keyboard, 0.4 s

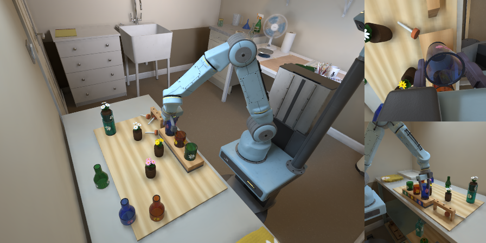R -47 634 778, -17 95 26, 83 0 55, 57. Base. Camera 762, 4 62 78, 100 -6 0

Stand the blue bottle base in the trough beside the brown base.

> f10 x6
